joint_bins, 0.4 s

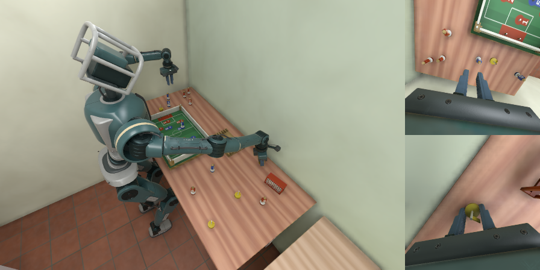R joints 78 27 -104 27 -88 62 -138, 653 -403 14, 18 -15 -97, -62 -79 1, 31. L joints 100 69 -95 95 95 -94 -61, 459 395 204, 0 -1 -100, -100 -6 0, 19. Torso joints 391. Base. Camera -17 -766 925, 39 58 -72, 84 -54 1

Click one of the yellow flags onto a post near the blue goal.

150 149 122 176 119 142 159 0 128 128 128 128 128 128 128 45 128 128 128 128
